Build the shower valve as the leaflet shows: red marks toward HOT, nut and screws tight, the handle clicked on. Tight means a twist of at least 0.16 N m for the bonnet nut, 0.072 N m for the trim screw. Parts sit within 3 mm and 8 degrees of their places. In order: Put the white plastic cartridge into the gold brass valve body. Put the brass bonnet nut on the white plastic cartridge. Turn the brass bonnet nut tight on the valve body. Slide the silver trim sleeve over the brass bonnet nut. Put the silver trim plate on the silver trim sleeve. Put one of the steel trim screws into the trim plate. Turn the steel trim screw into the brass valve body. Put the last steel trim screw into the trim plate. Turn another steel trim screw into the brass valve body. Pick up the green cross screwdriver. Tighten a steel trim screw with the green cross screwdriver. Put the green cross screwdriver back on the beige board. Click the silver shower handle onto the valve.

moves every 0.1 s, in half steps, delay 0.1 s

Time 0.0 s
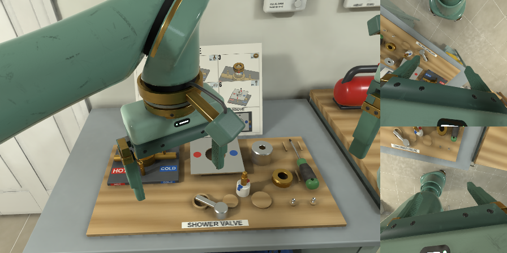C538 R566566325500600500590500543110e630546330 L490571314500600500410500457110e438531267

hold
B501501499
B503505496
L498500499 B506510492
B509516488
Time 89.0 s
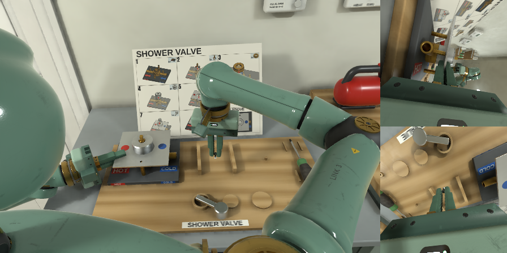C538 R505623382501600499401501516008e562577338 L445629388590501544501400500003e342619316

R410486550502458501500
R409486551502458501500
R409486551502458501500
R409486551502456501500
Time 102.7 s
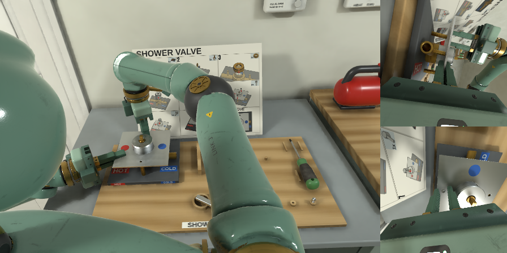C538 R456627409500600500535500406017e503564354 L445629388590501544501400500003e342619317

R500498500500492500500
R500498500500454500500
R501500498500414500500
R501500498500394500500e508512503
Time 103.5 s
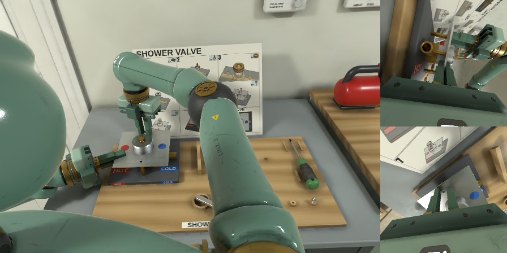C538 R456627409501600501596500471017e504568354 L445629388590501544501400500003e342619317

R501500498498388499500e502512501
R500500497497388500500
R501498498499388502500
R500500500500388500500
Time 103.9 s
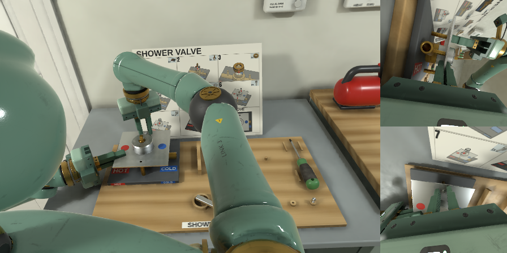C538 R456627409501600501587499549017e505571355 L445629388590501544501400500003e342619317

R500498500498390499500
R498498499498390499500
R500500497498390499500
R500500497500390500500e502510501
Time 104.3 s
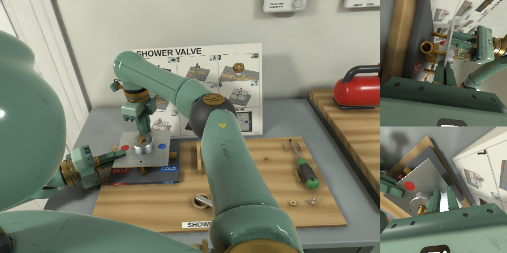C538 R456627409500600500524499597017e505575355 L445629388590501544501400500003e342619317

R500498500500388500500
R500498500498388499500
R500500497498388499500
R498500499498388499500
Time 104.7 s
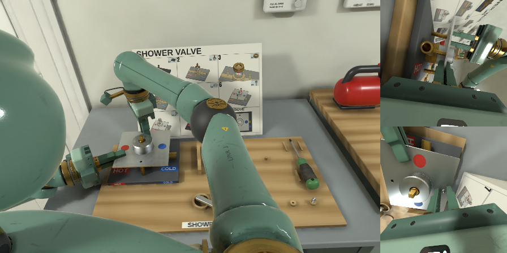C538 R456627409501600501447500585017e505578355 L445629388590501544501400500003e342619317

R500498500500390500500
R501500498500390500500
R501498498498390499500
R501500498498388499500e497508500
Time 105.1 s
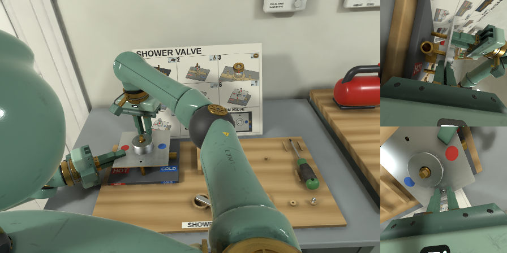C538 R456627409500600501404500530017e504581354 L445629388590501544501400500003e342619317

R500498500498388499500
R500498500498388499500
R498498499497398500500
R500500497499434502500
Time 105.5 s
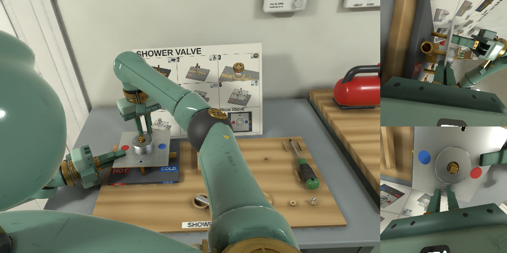C538 R456627409501600501418501443017e503583354 L445629388590501544501400500003e342619317

R501500498500474500500
hold
hold
hold
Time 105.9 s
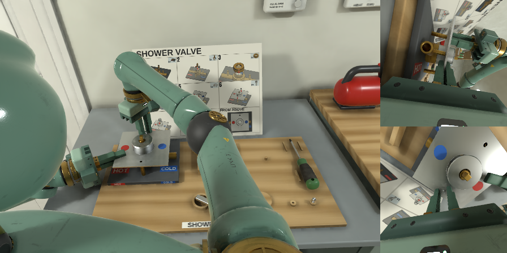C538 R457627409501600500439501421017e503584354 L445629388590501544501400500003e342619317

R498498499500500500483
hold
hold
hold
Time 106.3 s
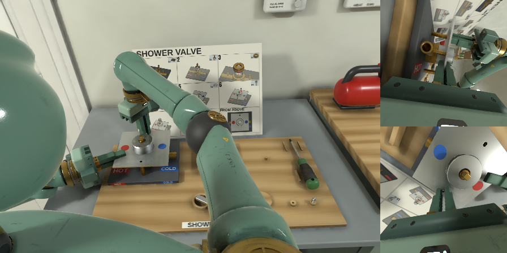C538 R456627409501600500438501421008e502584354 L445629388590501544501400500003e342619317

R501498498502524501500
R501498498502568501500
R501498498502600501500
R501498498502610501500
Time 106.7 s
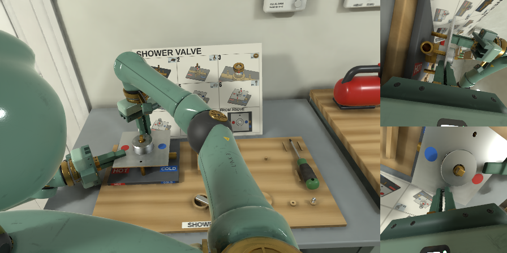C538 R456627409500600501423501436008e503584354 L445629388590501544501400500003e342619317

R500498497503610500500
R500498497501610498500e502480501
R500498497500610500500
R500498497502612501500
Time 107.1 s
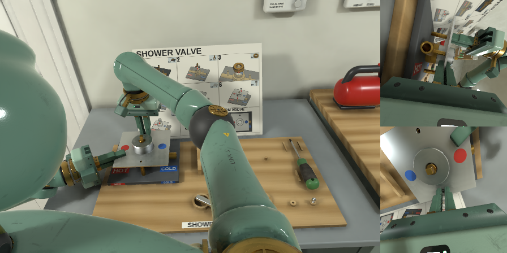C538 R457627409501600501402501521008e504581355 L445629388590501544501400500003e342619317

R498498499502610501500
R498498499502612501500
R498498499502610501500
R498498499502612501500
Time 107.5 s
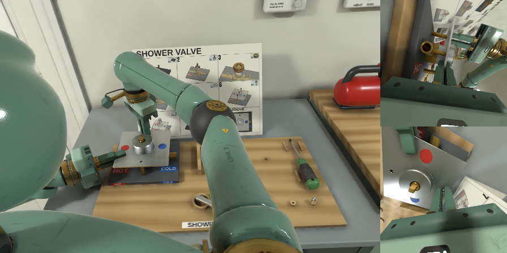C538 R457627409501600501448500585008e505579355 L445629388590501544501400500003e342619317

R498498499503610500500e503480500
R498498499503612500500
R498498499502612501500
R498498499502612501500
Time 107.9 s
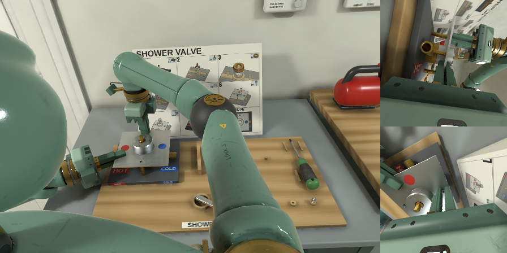C538 R457627409501600500525499597008e505575355 L445629388590501544501400500003e342619317

R498498499502612501500
R498498499503612500500
R498498499503610500500e500478497
R500498500503612500500
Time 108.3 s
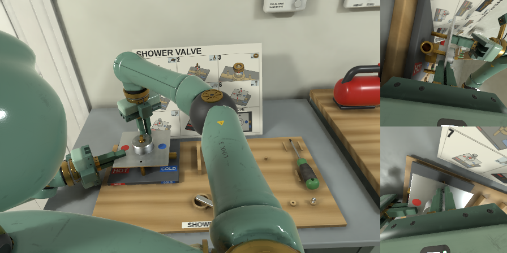C538 R457627408501600500582499557008e505572355 L445629388590501544501400500003e341619317

R500498500503612500500
R500498500503612500500
R500498500503612500500
R500498500503612500500
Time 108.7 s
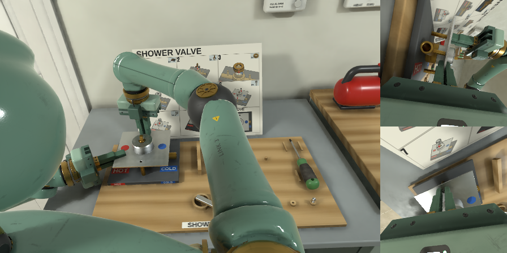C538 R456627408501600500595499469008e504569354 L445629388590501544501400500003e342619317

R500498500503610500500e496478495
R500498500503610500500
R500498500503588500500
R500498500502544501500
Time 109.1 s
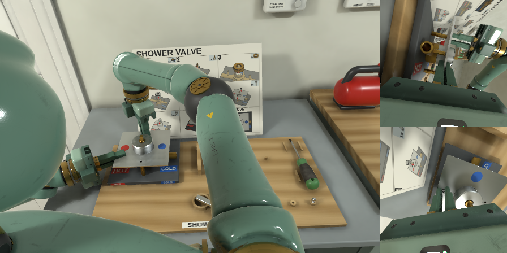C538 R456627409501600500545500411008e503565354 L445629388590501544501400500003e342619317

hold
hold
R501498498500500500514
R501498498500500500509
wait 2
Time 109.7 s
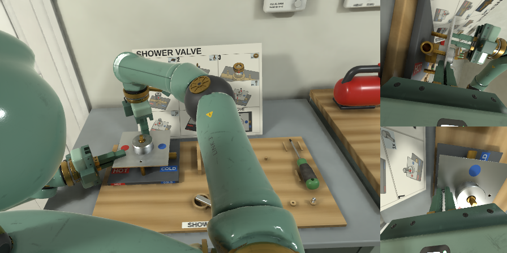C538 R456627409500600500535500406008e503564354 L445629388590501544501400500003e342619317

hold
hold
R500498500500492500500
R500498500500456500500
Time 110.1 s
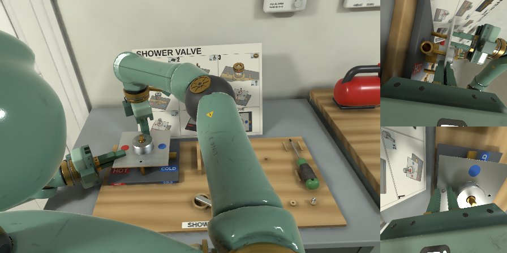C538 R456627409500600500536500407017e503564354 L445629388590501544501400500003e342619317

R501500498500414500500
R501500498498394499500
R500498500498390499500e500512500
R498498499498388499500
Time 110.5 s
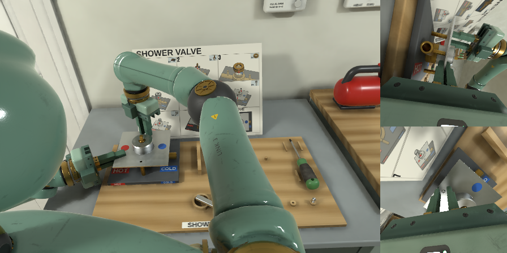C538 R457627409500600501577500436017e504567354 L445629388590501544501400500003e342619317

R500498497500388500500
R500500497497388500500
R500500500498388499500
R500500500498390499500
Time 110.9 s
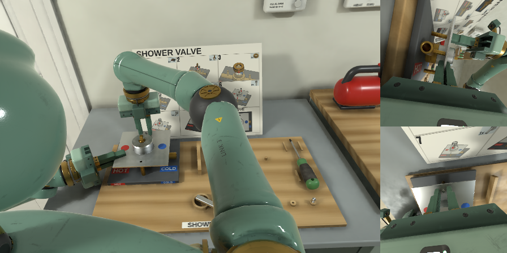C538 R456627409500600501599500511017e505570354 L445629388590501544501400500003e342619316

R501498498500390500500
R501500498498388499500e499510502
R500500500498388499500
R498498499498388499500
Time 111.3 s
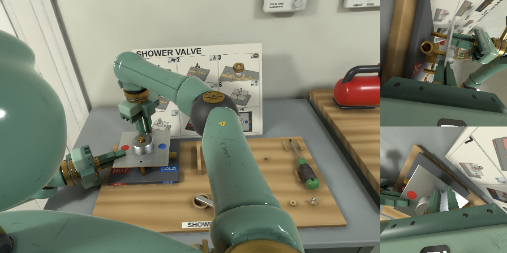C538 R457627409501600501552499586017e505573355 L445629388590501544501400500003e342619317

R500498497499390502500
R501498498500390500500
R501500498498390499500
R498500499498388499500
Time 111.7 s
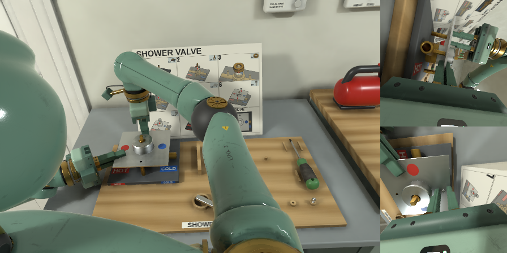C538 R457627409500600501474499596017e505577355 L445629388590501544501400500003e342619317

R498500499498390499500
R500498500500390500500e500506500
R501498498500388500500
R501498498500390500500
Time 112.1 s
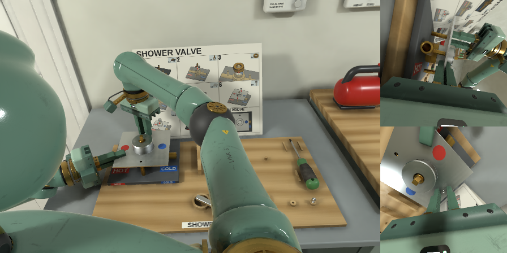C538 R456627409500600501412500548017e504580355 L445629388590501544501400500003e342619317

R498500499498390499500
R498498499498388499500
R500500500498388499500
R503498500500390500500
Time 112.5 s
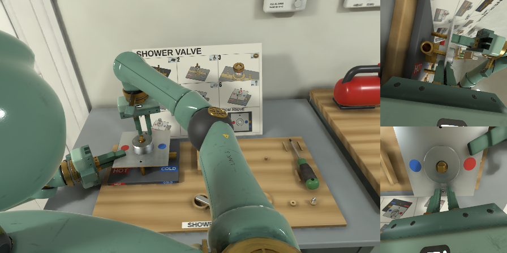C538 R456627409501600501402501479017e504582354 L445629388590501544501400500003e342619317

R501500498498396499500
R498498499498434499500
R498498499500476500500
hold
